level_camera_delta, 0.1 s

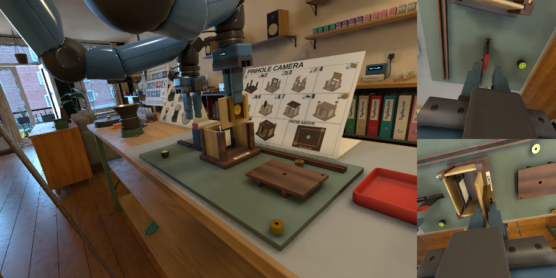R 61 54 533, 0 100 0, 60 0 -80, 12. L -62 106 671, -3 100 -2, -79 -4 -61, 24. Base. Camera 240, -3 28 96, 99 11 0

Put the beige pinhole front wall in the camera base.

R500502500500500500488 L500500500 B500500500
